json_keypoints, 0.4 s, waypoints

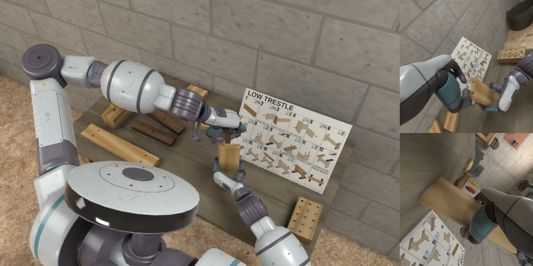R 635 44 126, 95 30 -1, -30 95 -2, 25, tips 22 28 150, 30 80 151, 6 66 152. L 597 44 288, 12 4 -99, -74 66 -7, 8, tips 24 -38 133, 27 -78 135, 9 -55 91. Base. Camera -73 -300 1222, 53 36 -77, 51 -86 -4
{"right": {"points": [520.4, 7.5, 128.0, 641.6, 22.4, 126.8, 628.0, 65.1, 126.1], "thumb": [21.5, 28.2, 149.8], "index": [30.1, 80.4, 151.0], "middle": [6.2, 66.4, 151.7]}, "left": {"points": [581.9, 39.9, 407.1, 586.4, 53.5, 287.1, 607.0, 35.1, 289.0], "thumb": [24.2, -38.2, 132.7], "index": [26.7, -77.9, 134.8], "middle": [8.6, -54.6, 90.8]}, "base": [0.0, 0.0, 0.000]}

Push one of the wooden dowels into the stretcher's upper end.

{"right": {"points": [520.6, 7.4, 127.4, 639.5, 29.6, 126.6, 630.6, 57.7, 125.9], "thumb": [24.8, 70.8, 136.4], "index": [29.7, 64.9, 147.6], "middle": [6.3, 57.3, 148.4]}, "left": {"points": [599.8, 38.5, 405.9, 591.9, 47.7, 285.7, 612.4, 29.5, 286.1], "thumb": [24.3, -38.1, 132.8], "index": [26.8, -78.2, 134.8], "middle": [8.7, -54.3, 92.1]}, "base": [0.0, 0.1, 0.000]}
